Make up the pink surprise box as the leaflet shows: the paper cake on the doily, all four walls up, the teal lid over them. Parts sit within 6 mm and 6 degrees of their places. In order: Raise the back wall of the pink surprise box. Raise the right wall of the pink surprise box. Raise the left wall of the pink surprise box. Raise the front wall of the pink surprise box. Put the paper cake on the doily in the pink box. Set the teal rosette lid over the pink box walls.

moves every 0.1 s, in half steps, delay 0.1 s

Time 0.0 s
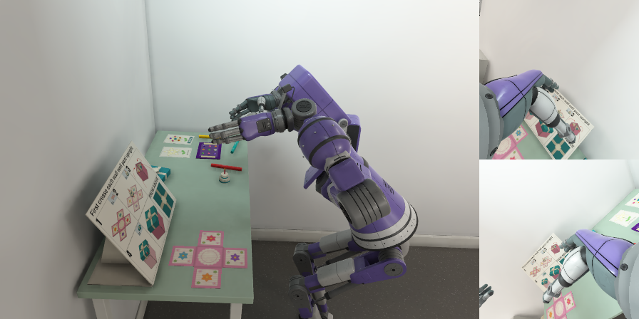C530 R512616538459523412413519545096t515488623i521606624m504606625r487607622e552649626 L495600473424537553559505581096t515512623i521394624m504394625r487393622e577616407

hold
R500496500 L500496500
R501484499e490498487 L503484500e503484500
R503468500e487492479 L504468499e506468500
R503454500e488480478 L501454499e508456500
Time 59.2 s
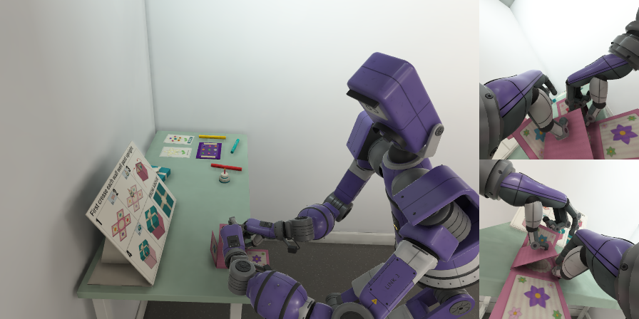C530 R509703461440580501423442527000t517536624i516559625m506544575r490540566e604697512 L504692458489568572518573434037t515489613i515418613m506456574r490460566e573672369

Rt501486502 L499514510t499500500
L500510506
Rt500486502
hold
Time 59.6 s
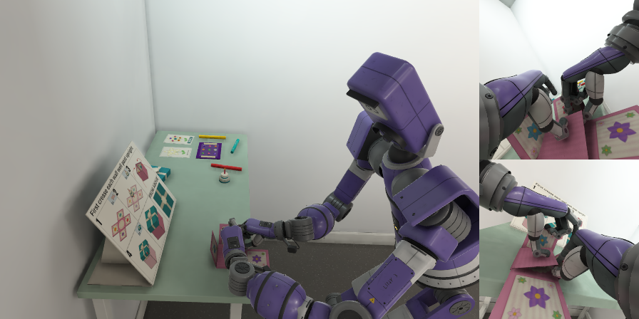C530 R509703461440580501423442527001t516535624i516559625m506544575r490540566e604697512 L504695460489568573518573434037t515489612i515418613m506456574r490460566e573674372

hold
Rt500486503
Rt499486503
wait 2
Rt499485503
hold
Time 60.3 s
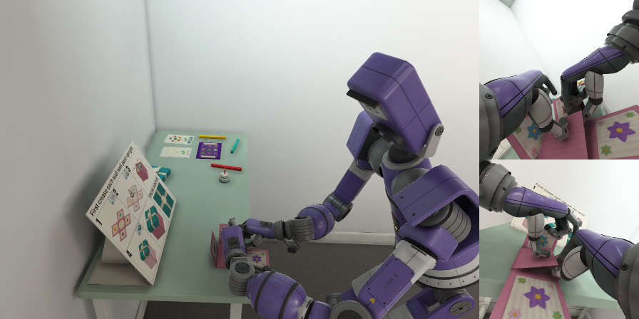C530 R509703461440580500423442527001t516535624i516559625m506544575r490540566e604697512 L504694460489568573518573434037t515489612i515418613m506456574r490460566e573674372

hold
Rt498485502
hold
Rt498484502
hold
Rt498484502
hold
hold
hold
hold
hold
Rt497484502
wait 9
Rt497485503
hold
hold
hold
hold
hold
hold
hold
Rt498484502
hold
hold
hold
hold
Rt498484501
hold
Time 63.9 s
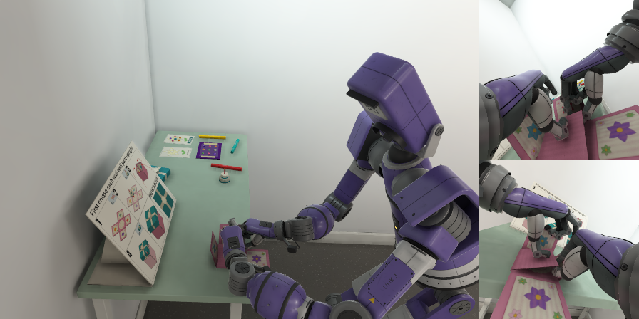C530 R509703461440580500423442527002t515535624i516559625m506544575r490540566e604697511 L504694460489568573518573434037t515489612i515418613m506456574r490460566e573674372

hold
Rt497485502
hold
Rt497486503
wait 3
L499500499
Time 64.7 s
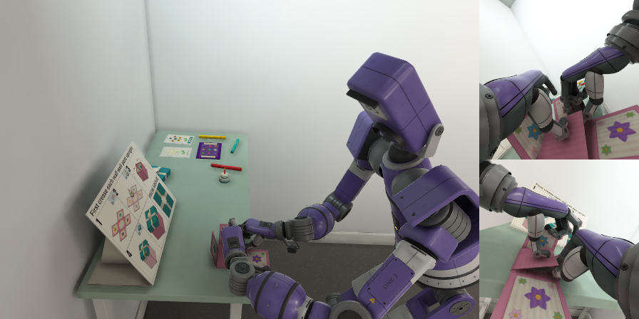C530 R509703461440580500423442527002t515535624i516559625m506544575r490540566e604697511 L504694460489568573518573434037t515489612i515418613m506456574r490460566e573674372

Rt498486503 L496492493
L496482484
Rt498487503 L497476477492500500500
L497476472482502499500
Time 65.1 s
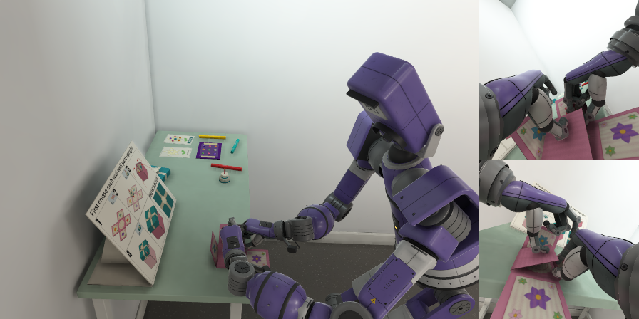C530 R509703461440580500423442527002t515535624i516559625m506544575r490540566e604697511 L503692458489569572518573434037t515489612i515418613m506456574r490460566e573673371

L497480469477506497500
L497486469477506500500
Rt498486502 L498492467477506500500
L500498469477506500500
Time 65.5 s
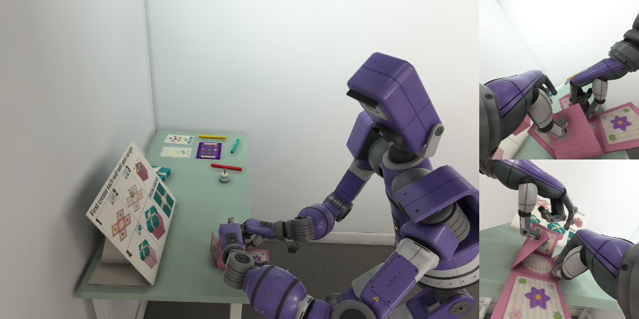C530 R509703461440580500423442527001t515535625i516559625m506544575r490540566e604697512 L503689451491580560516560422037t515489612i515418613m506456574r490460566e570665364

L498504473477506500500
L498508476477506500500
Rt498485501 L498506484e490478493
hold
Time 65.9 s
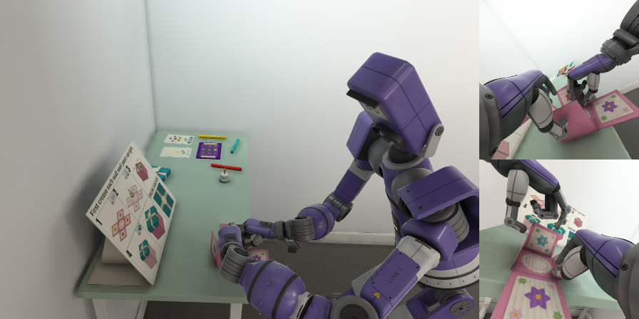C530 R509703461440580500423442527001t515535625i516559625m506544575r490540566e604697512 L503690445494588547512547413037t515489612i515418613m506456574r490460566e567659361

Rt497485502
hold
hold
L508510483490500499500
L515518467480500497500
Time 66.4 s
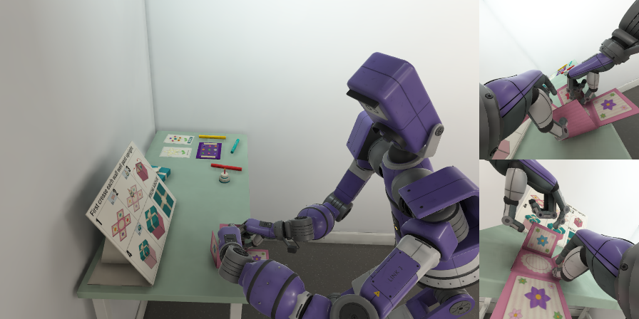C530 R509703461440580500423442527002t515535624i516559625m506544575r490540566e604697512 L503690444494588547512547413037t515489613i515418613m506456574r490460566e567657360

L511516460477500497500
R503510500501500499500t498486502 L504512459477500497500
R503510497507504496500 L500506458479500496500
R501510493515510493500 L500500458482500496500
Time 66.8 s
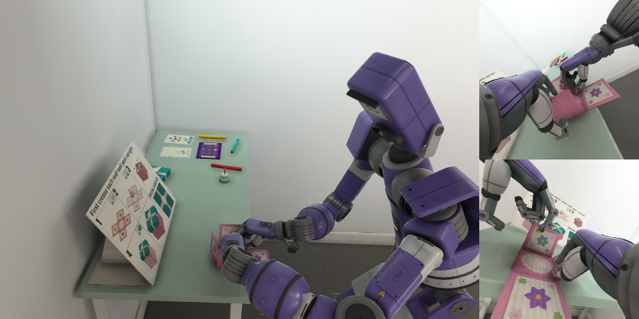C530 R509703461440580501423442527002t515535624i516559625m506544575r490540566e604697511 L505693436495594533513533406037t515489612i515418613m506456574r490460566e568653356

R500508492523516491500 L498500459487500499500
R500510492527520490500t497486503 L500502460
R498510490528520488500 L498498470
R498510490528520488500 L498492482
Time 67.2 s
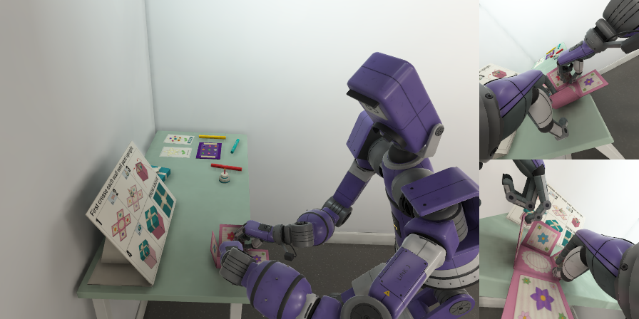C530 R509703460445581518423442527001t515535623i516559625m506544575r490540566e601697502 L505693427496597524513524404037t515489613i515418613m506456574r490460566e569650353

R500512494524516490500 L498480490
R499510496520514491500t499485503 L499470496
R497506500 L500470500
R494502503506502497500 L499476501e496484496
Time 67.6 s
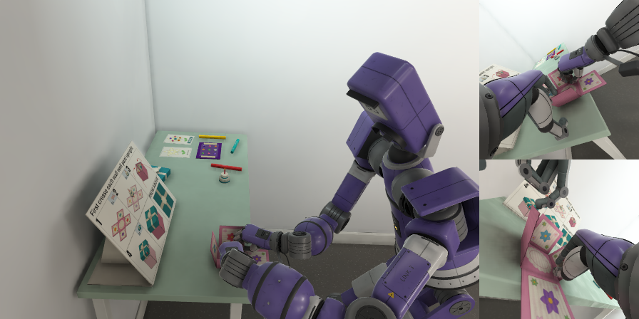C530 R509703459454580539423442527000t514536624i516559625m506544575r490540566e596695492 L505689424496597524513524404037t515489613i515418613m506456574r490460566e569648351

R494494506t501486502 L500480500
R496488504 L501482499
R499488499500490497500t500491501 L520482491
R499488493499480496500t500496500 L537482485501496499500
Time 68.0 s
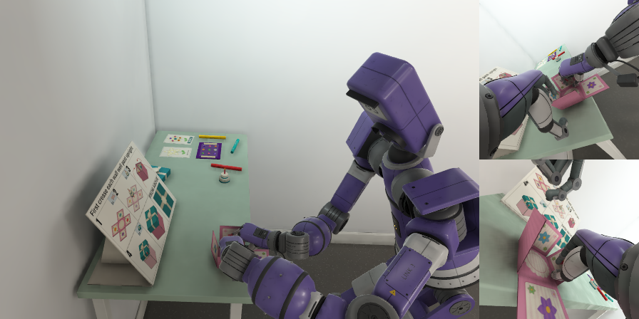C530 R508701460455579541423442526010t514526626i516559625m506544575r490540566e595695491 L505685424496597524513524404037t515489613i515418613m506456574r490460566e569645350

R499490493499470496500t501504499e499502541 L542492488503484500500
R499492493499466496500t501510498e499500552 L534502497504474501500
R499492496500462494500t501510498e499500555 L531508502504468501500
R499492496500462494500t500507499e496498555 L530512504506466500500
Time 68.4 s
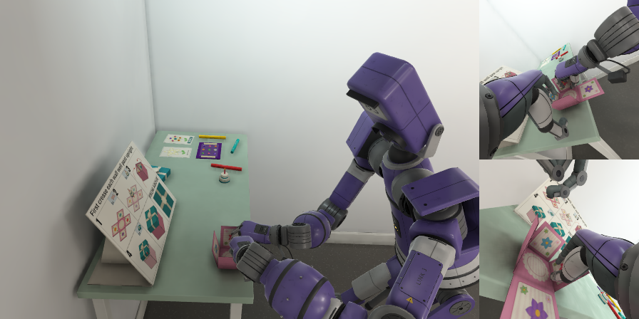C530 R507699458450581531417445511010t515527625i516559625m506544575r490540566e595695499 L513683422493597524523525406037t515489612i515418613m506456574r490460566e577644343

R497492494500462494500e494494555 L531514505506468500500
R494492494500462494500t500502500e489488554 L530514507504468501500
R496494496501464496500e486486554 L526514511504468504500
R496496496503464494500 L524516515506468503500
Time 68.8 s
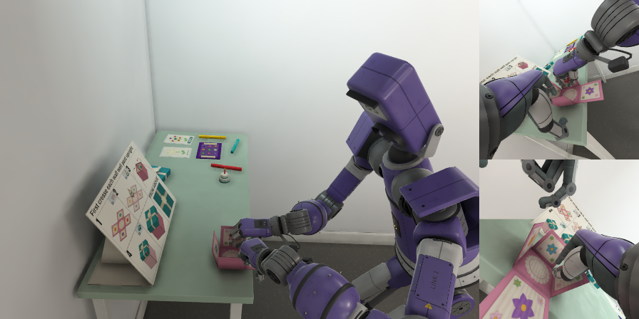C530 R506697456447583517415449486003t515534624i516559625m506544575r490540566e593694511 L519685423486596525546528416037t515489613i515418613m506456574r490460566e586642337

R494494494503462494500 L524516518506466503500
R493494496501464496500 L519516518503466503500
R493496496501464496500 L516518521503466503500
R491498494503462494500 L514518522504466504500
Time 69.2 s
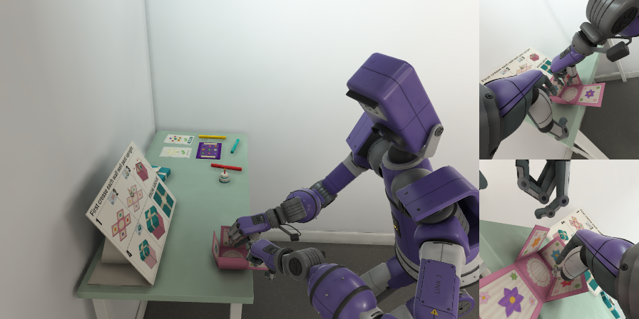C530 R505696454447585504421452462002t515534624i516559625m506544575r490540566e589689522 L524689426478595524564532430037t515489612i515418613m506456574r490460566e590646336

R491496494503462494500 L512516522504466504500
R491496494503464494500 L510516521503466506500e503556531
R491498494504462496500 L510518524501466504500
R491500494504462496500 L509518525501466504500
